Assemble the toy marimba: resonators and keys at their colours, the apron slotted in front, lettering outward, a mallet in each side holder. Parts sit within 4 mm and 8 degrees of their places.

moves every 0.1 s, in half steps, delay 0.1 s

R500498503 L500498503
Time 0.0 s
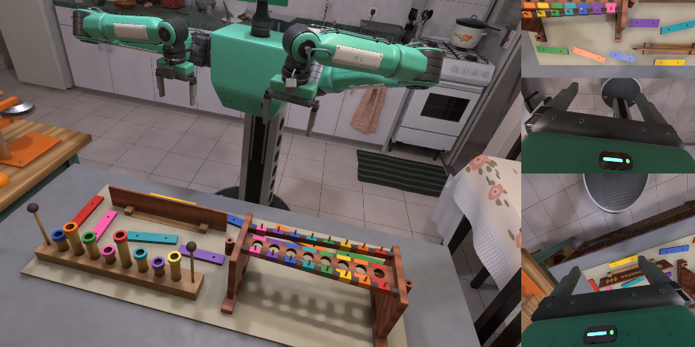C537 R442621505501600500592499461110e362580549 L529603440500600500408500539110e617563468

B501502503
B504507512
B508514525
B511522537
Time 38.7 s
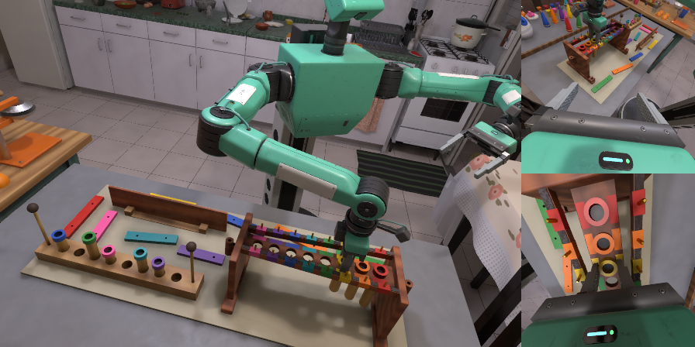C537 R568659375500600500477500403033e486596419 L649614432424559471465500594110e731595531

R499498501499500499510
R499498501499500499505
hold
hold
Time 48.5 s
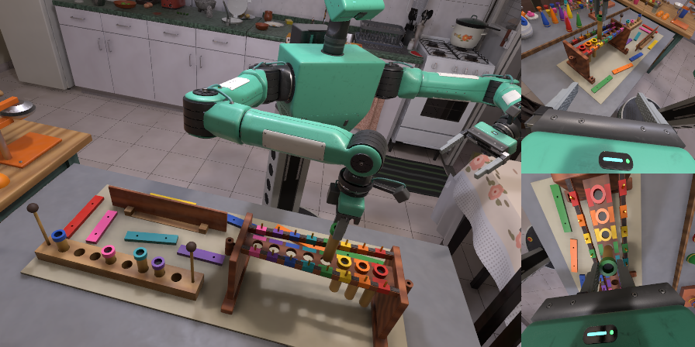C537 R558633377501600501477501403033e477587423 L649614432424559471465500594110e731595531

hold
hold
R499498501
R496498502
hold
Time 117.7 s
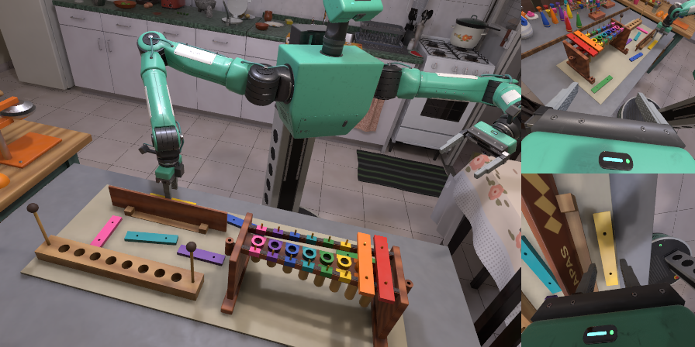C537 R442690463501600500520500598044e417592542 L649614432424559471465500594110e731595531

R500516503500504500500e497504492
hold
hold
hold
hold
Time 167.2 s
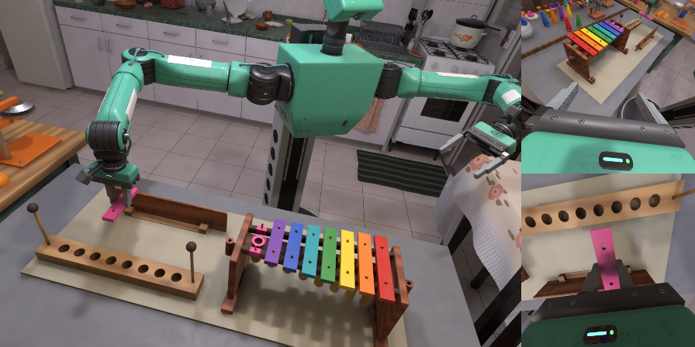C537 R421660417500600499402500520031e413596510 L649614432424559471465500594110e731595531

R595458472e503518454
R598466472
R599470470500502500500
R600476472
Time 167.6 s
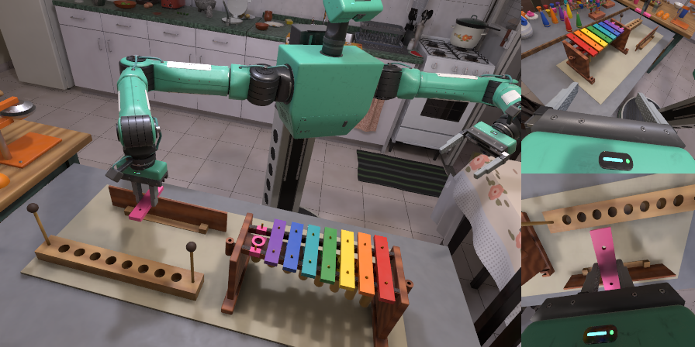C537 R442651410500600499402500520031e414599501 L649614432424559471465500594110e731595531

R600480472
R600484472
R602488470500502497500
R603490472
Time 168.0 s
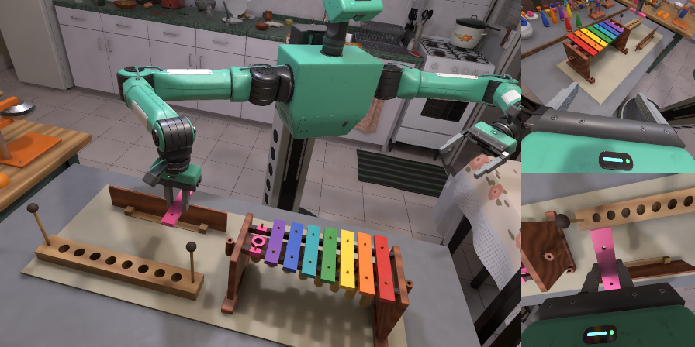C537 R464648403500600499402500521031e417602485 L649614432424559471465500594110e731595531

R603492472
R602494470
R602496470e548512414
R602496470500502500500e551504416
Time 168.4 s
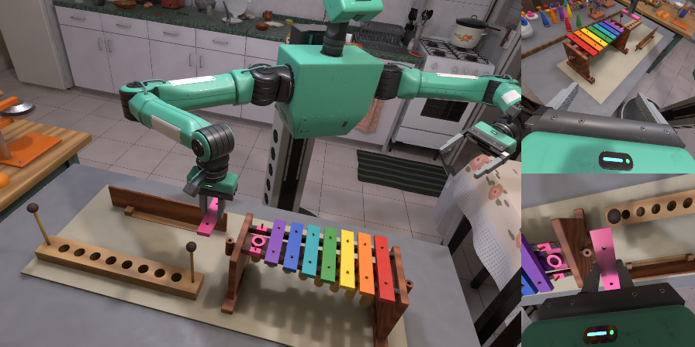C537 R484647397501600500402501522031e425606467 L649614432424559471465500594110e731595531

R602496470e558506417
R595496472
R582500477
R556504486
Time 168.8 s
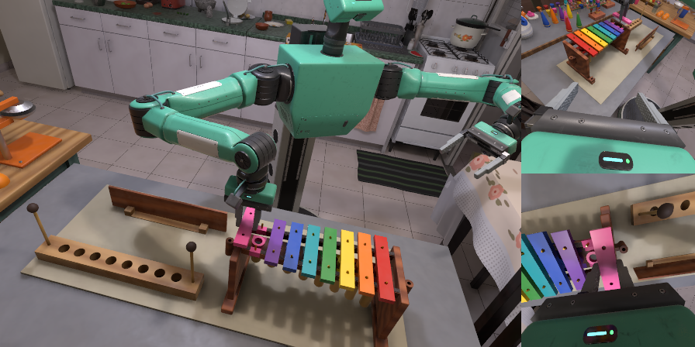C537 R509646389500600500403500522031e437607450 L649614432424559471465500594110e731595531

R528506493
R510504498
hold
hold
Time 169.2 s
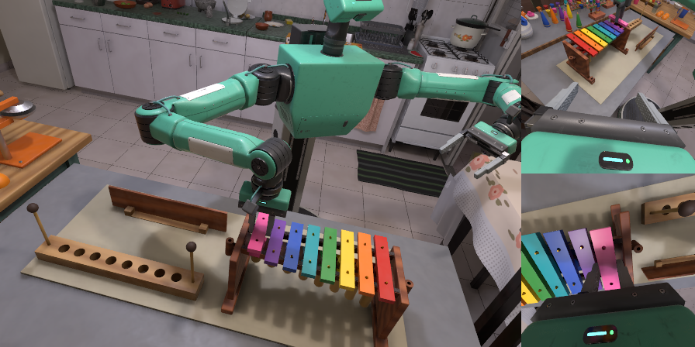C537 R515648387500600500403500522031e443609444 L649614432424559471465501594110e731595531

hold
hold
hold
R497498503
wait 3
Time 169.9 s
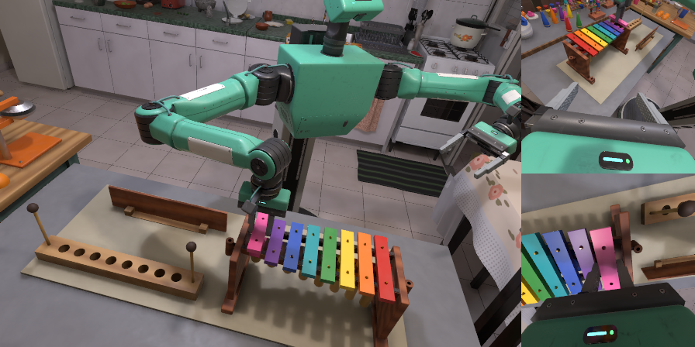C537 R514648387501600500403501522031e443609444 L649614432424559471465500594110e731595531

R500500503499500501500
R500504503
R500510503499500501500
R500514503
R499520501
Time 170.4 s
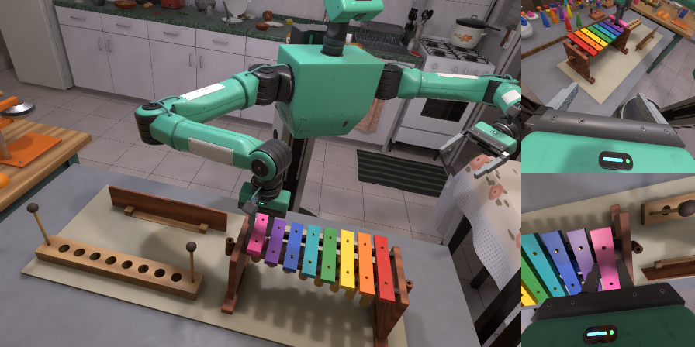C537 R515649387499600499403500522031e443609444 L649614432424559471465500594110e731595531

R499524501
R500514503
hold
R500498503
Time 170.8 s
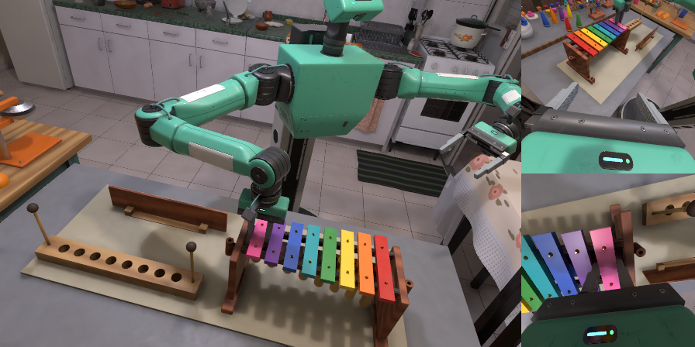C537 R514654387499600499403500522031e442610444 L649614432424559471465500594110e731595531

hold
R499498501500500500510
R499498501500500500504
R500496503
R501480501500498500500
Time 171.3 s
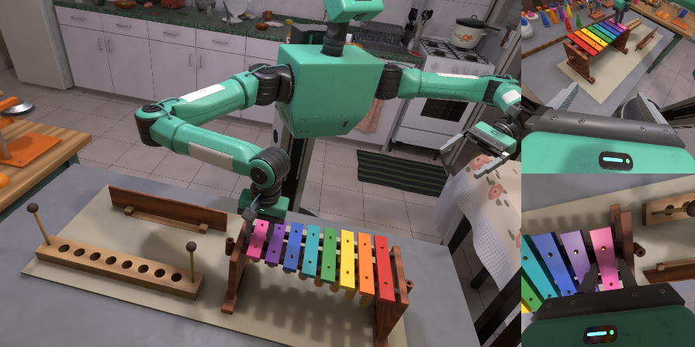C537 R514654387499600499403499523038e442610444 L649614432424559471465500594110e731595531

R496466504500494500500
R478462518500484500500
R459468533500476500495
R446484546500470500500
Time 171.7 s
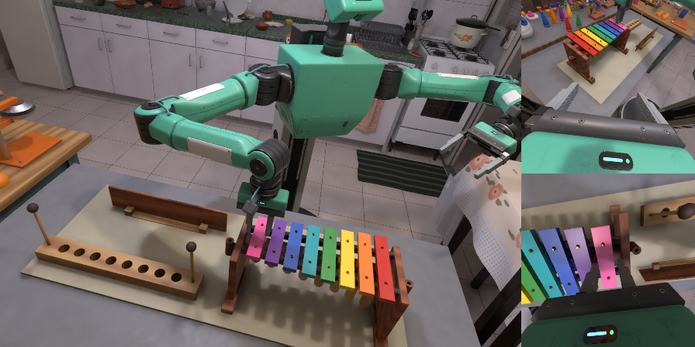C537 R513648389499600499401499516035e441609446 L649614432424559471465500594110e731595531

R438500552500466500500
R435510552500464500500
R438514549500462500500
R440516549500462500500
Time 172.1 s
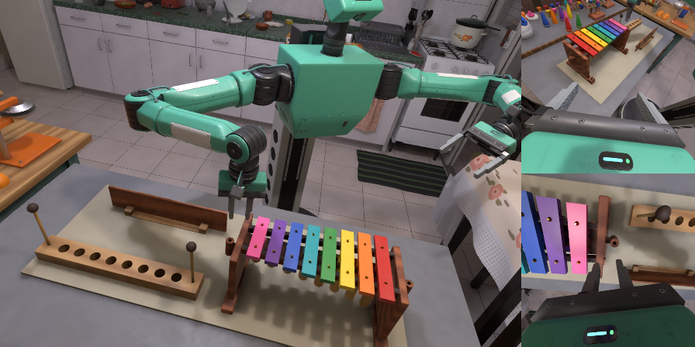C537 R501647398500600499400499495030e430607459 L649614432424559471465501594110e731595531

R442518547501464501500
R443518546501464501500
R445520547501464499500
R445520547500464500500
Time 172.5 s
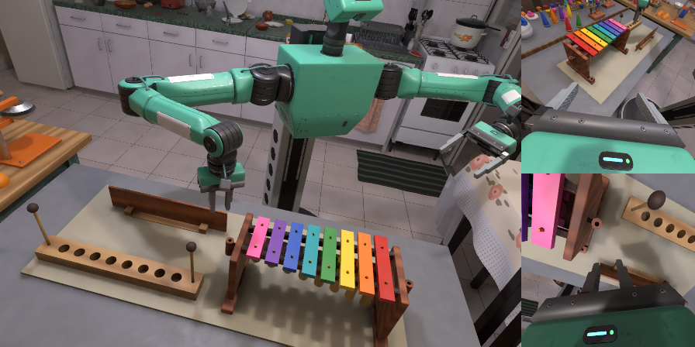C537 R487652409500600499407499463030e421604475 L649614432424559471465500594110e731595531

R443522546500464500500
R444522544500464500500
R446524546501464501500e484488566
R446524546501464501500
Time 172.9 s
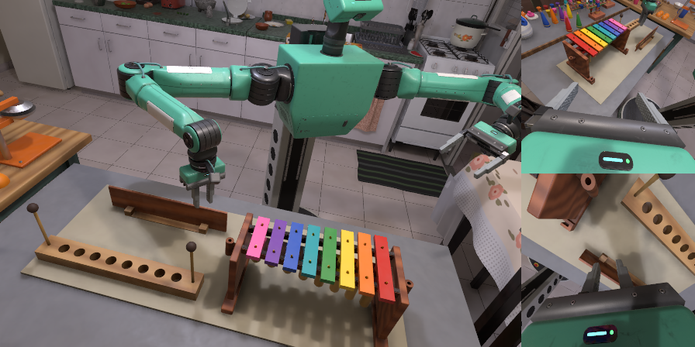C537 R474657419500600499421499439030e416600492 L649614432424559471465500594110e731595531

R443524546500464500500
R442524547500462500500
R443524549500462500500
R443526549501464501500
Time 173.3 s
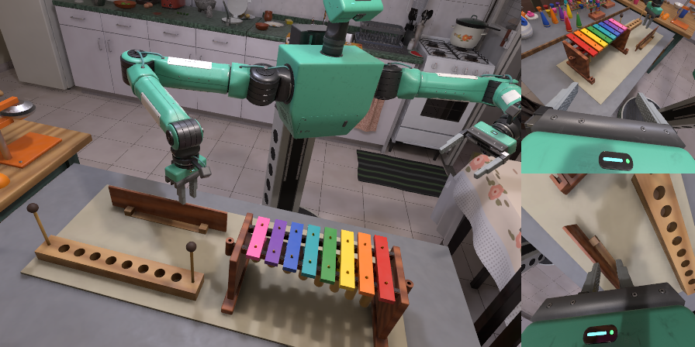C537 R461663429500600499441499419030e414596508 L649614432424559471465500594110e731595531

R442528547501464501500e502486561
R442528547500466500500e505490561
R447526544500470500500
R462520533500478500500
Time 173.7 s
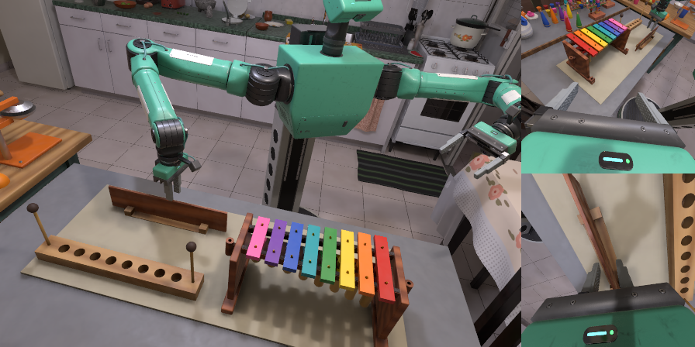C537 R449669439500600499465499406030e414592523 L649614432424559471465500594110e731595531

R477514520500486500500
R489506509
R497500503500498500500
hold
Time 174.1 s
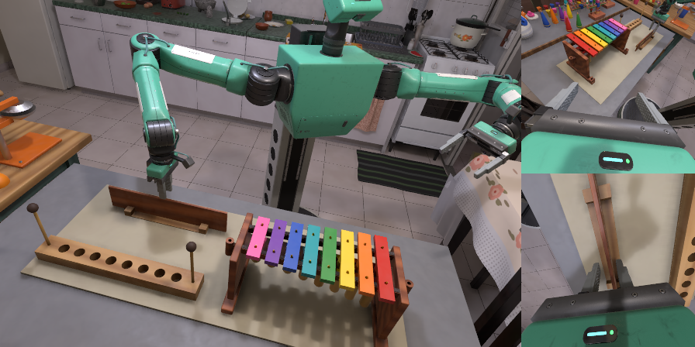C537 R443673444500600499476499403030e415590528 L649614432424559471465500594110e731595531

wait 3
R501498501
hold
R501498501
hold
hold
R500514503
R500528503501498501500
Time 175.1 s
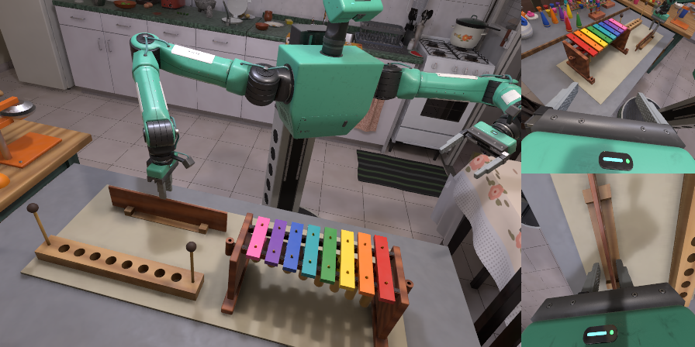C537 R443673444500600499477499403030e415590528 L649614432424559471465500594110e731595531

R499528501
R499522501
R500512503
hold
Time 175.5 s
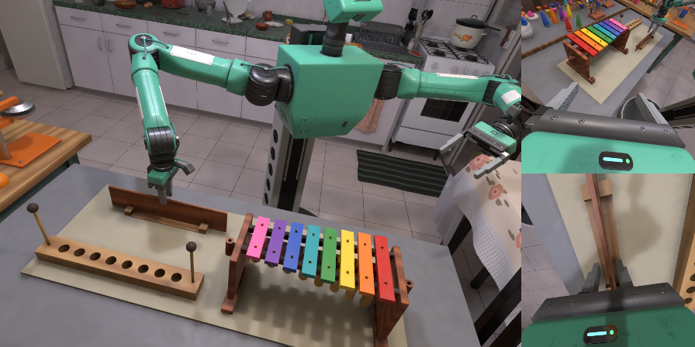C537 R442679444500600500477500403030e415590526 L649614432424559471465500594110e731595531

hold
R501498501499500499470
hold
hold
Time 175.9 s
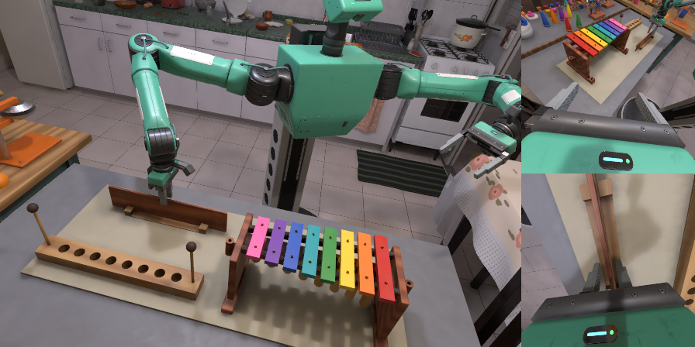C537 R443679444500600499477500403016e415590526 L649614432424559471465500594110e731595531

R500498503
R500494503
R500478503
R503460503e501504514
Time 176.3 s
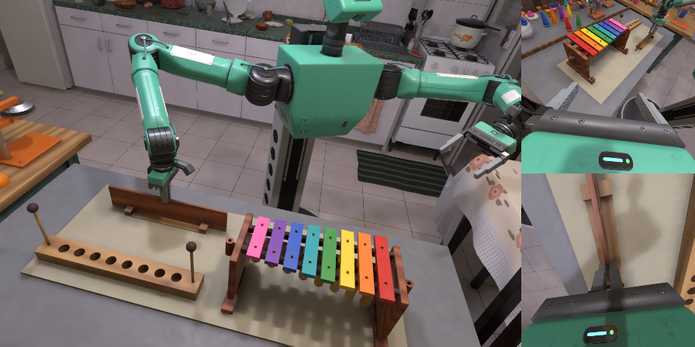C537 R443678444500600500477500403007e415590526 L649614432424559471465500594110e731595531

R514442499e501506511
R530430497e500506500
R555432493
R577440489
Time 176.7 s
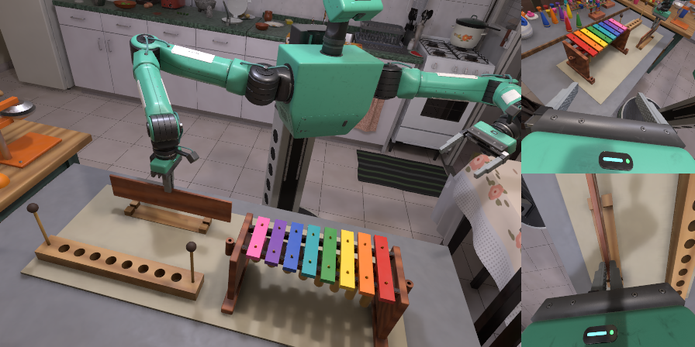C537 R447666443500600499477499403007e415591528 L649614432424559471465501594110e731595531

R590452486501500501500
R597462485
R598470486
R600474487e499528411
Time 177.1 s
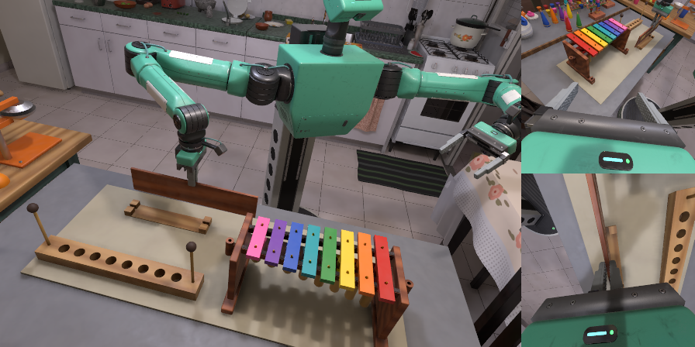C537 R468656439499600500477500403007e414593516 L649614432424559471465500594110e731595531

R600478487499500499500e508536398
R601482486
R603486487
R603488487
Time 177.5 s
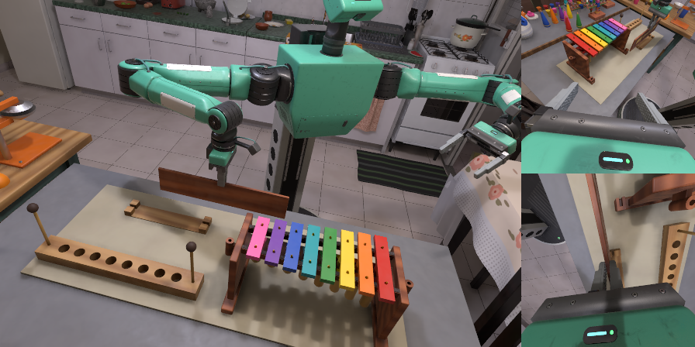C537 R490652436500600500477500403007e415600494 L649614432424559471465501594110e731595531

R603490487
R604494486
R604496486
R603500484497498500500
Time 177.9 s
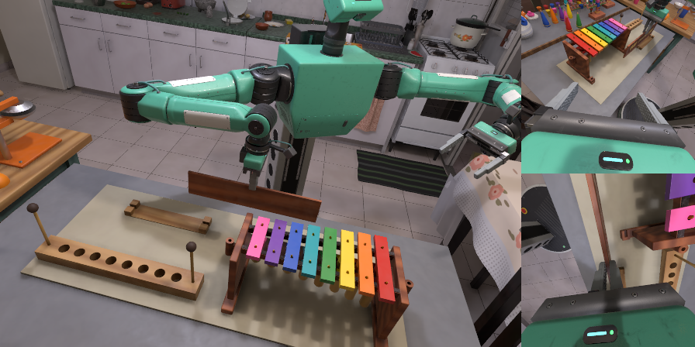C537 R513650432500600500477500403007e425607467 L649614432424559471465500594110e731595531

R601504480490498502500
R599508476483500504500e588518402
R596514470478500504500e598514411
R594520464473500506500e602518419
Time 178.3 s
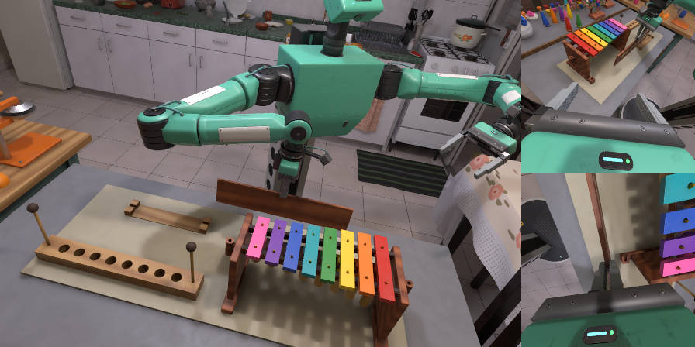C537 R536652427497600491478491403007e444612443 L649614432424559471465500594110e731595531

R588528458471500506500
R581536454472500507500
R565546454479498505500
R547550456485498502500
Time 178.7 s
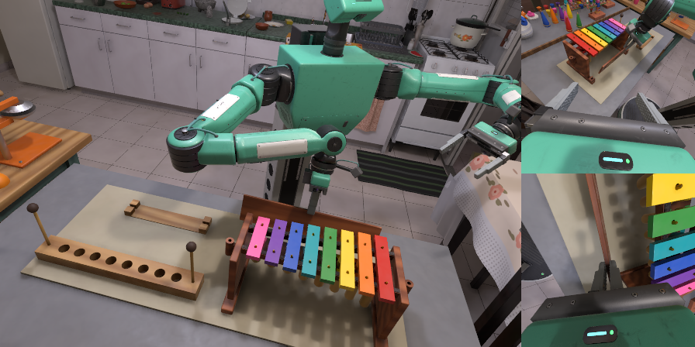C537 R555660417491596472479471407007e466617427 L649614432424559471465500594110e731595531

R521542468
R503528481
R495514490
hold
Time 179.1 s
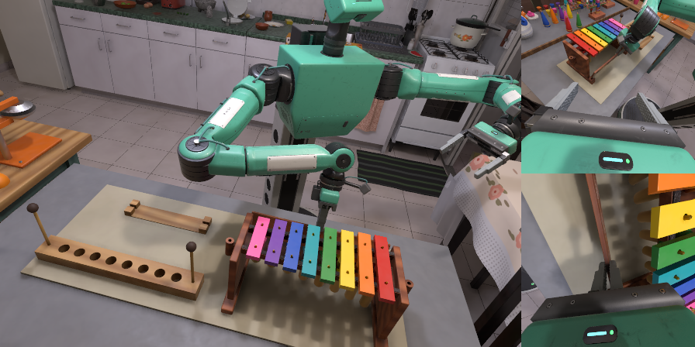C537 R560668411491594467480466408007e473621425 L649614432424559471465500594110e731595531

hold
hold
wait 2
R496498502
hold
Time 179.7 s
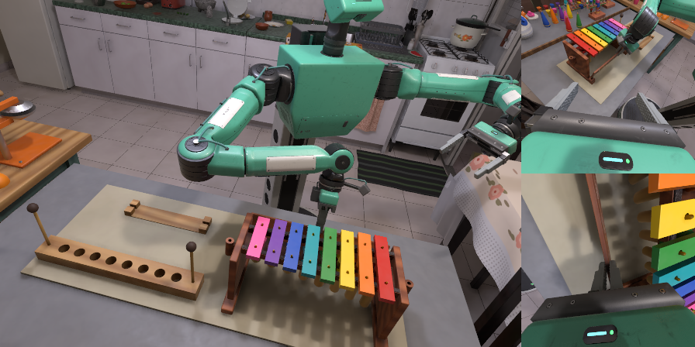C537 R559668410491594467480466408007e472622425 L649614432424559471465500594110e731595531

R497498503
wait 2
R499502501
R500506503
R499508504
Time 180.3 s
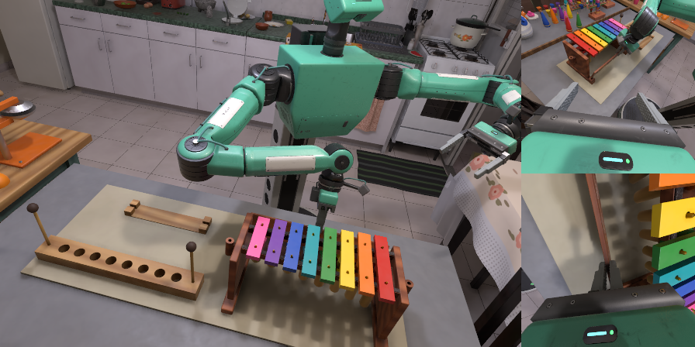C537 R559669410491594467480466408007e472622425 L649614432424559471465500594110e731595531

R499508501
R499504501
R499502504
R500500506499498501500
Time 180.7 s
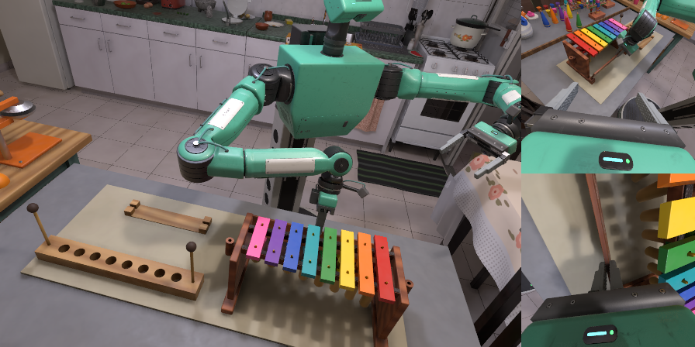C537 R559671411491594467480466408007e472623426 L649614432424559471465500594110e731595531

R502500504
R503500500
R503500500501500499500
R501502501500500497500
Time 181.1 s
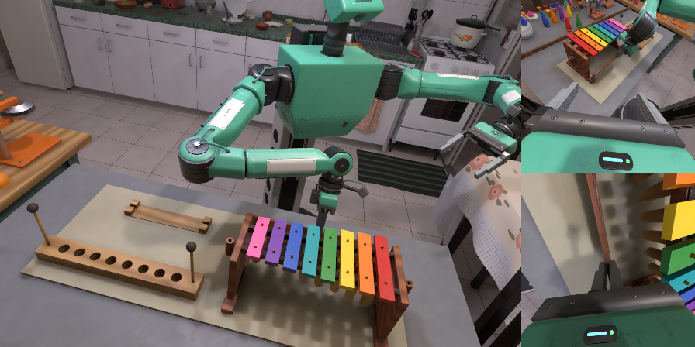C537 R560671411490594467481465408007e473623425 L649614432424559471465500594110e731595531

R499502501
R500502503500500497500
R499500504500502497500
R499500504501502499500
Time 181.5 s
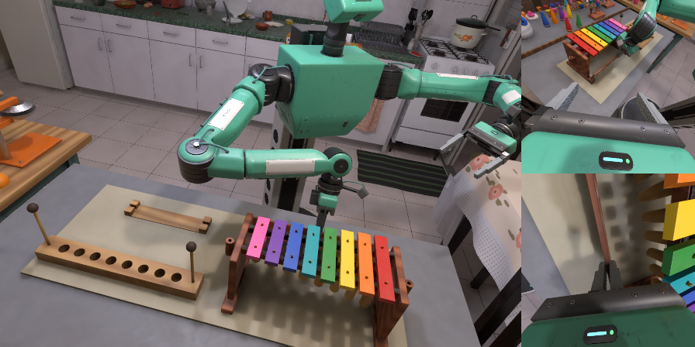C537 R560672411492594467480466408007e472624426 L649614432424559471465500594110e731595531

R499500501504502498500
R497498495512502495500
R495498488522500493500
R493500483525500493500
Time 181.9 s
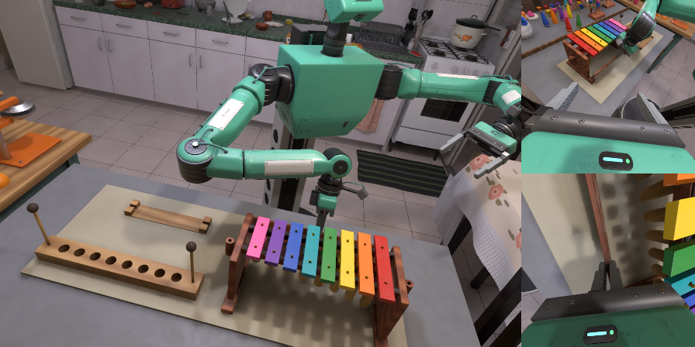C537 R560672411493596472478471407007e471624426 L649614432424559471465500594110e731595531

R493502483524500494500
R494506489518500495500
R495506493511500497500
hold
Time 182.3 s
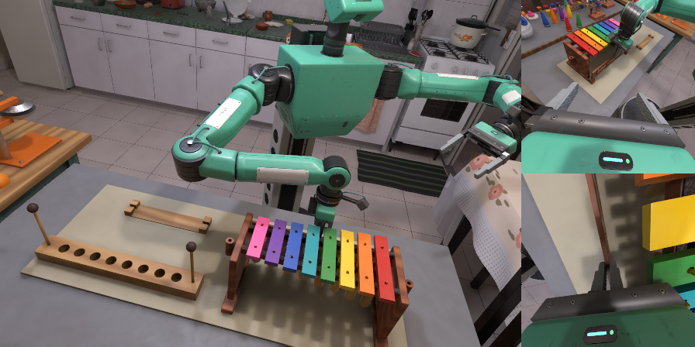C537 R559673407498599489477489403008e469624427 L649614432424559471465500594110e731595531

R497500500
hold
hold
R497500500490500502507
R497502497480500504500
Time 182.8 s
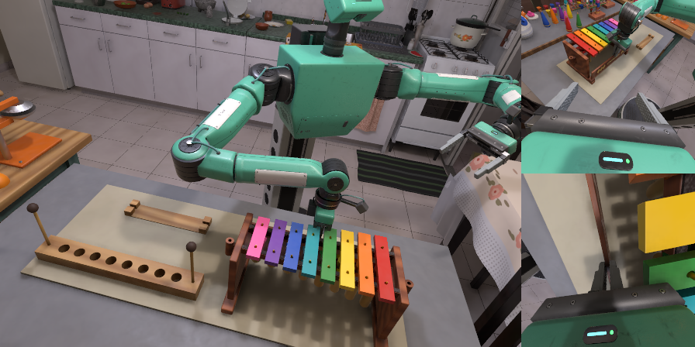C537 R558674407499600491478491403007e468624428 L649614432424559471465500594110e731595531

R497502497479500505500
R497504497483500504500
R497504500483500504500
R497504500486500504510
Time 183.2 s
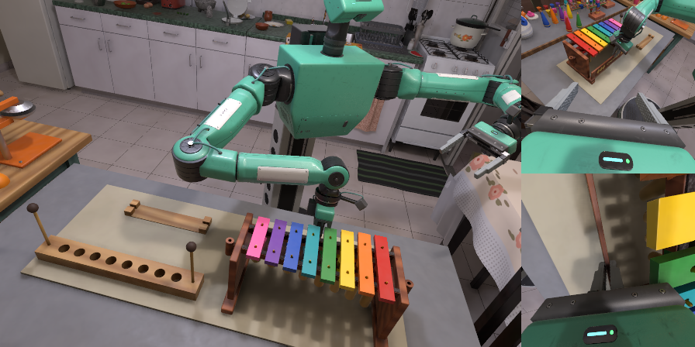C537 R558675406495597478478478405009e469624428 L649614432424559471465500594110e731595531

R497502500492500503507
R499498501
R499478501
R499454501
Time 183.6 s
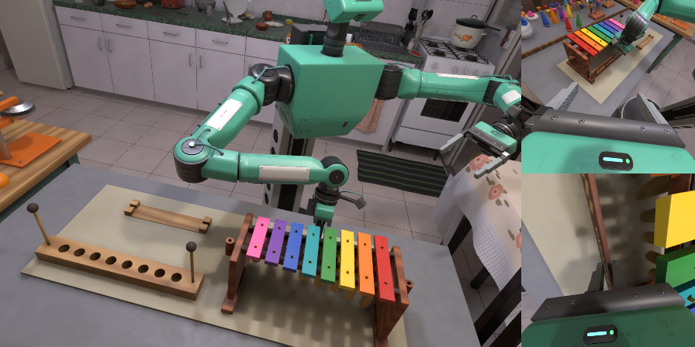C537 R558675406493596471479471407016e469625427 L649614432424559471465500594110e731595531

R499426501e502464491
R499410501e504456490
R496416502e501462493
R487434502e494468497
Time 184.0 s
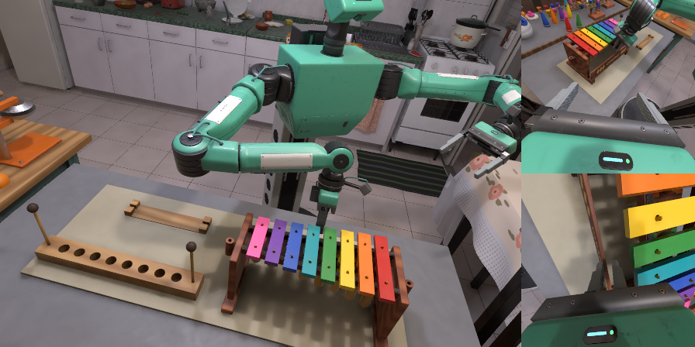C537 R558661405494596471478471407016e469617426 L649614432424559471465500594110e731595531

R456452501501500499500
R425468500503500497528
R404478500503500494500
R395486500503500494500
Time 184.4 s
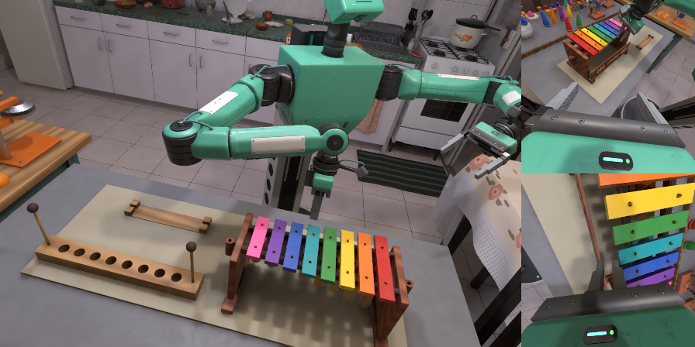C537 R549650405495596472478472407016e461612430 L649614432424558471465500594110e731596531

R392490500504500496500
R394492499504500496500
R394494499504500496500
R392496500504498496500
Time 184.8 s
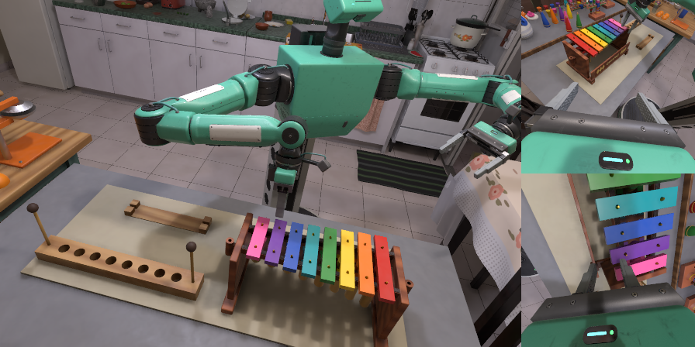C537 R526647405499597475477475406044e439610447 L649614432424559471465501594110e731596531

R392498500504498496500
R395498500504500496500
R395496500504500496500
R395498500504500496500
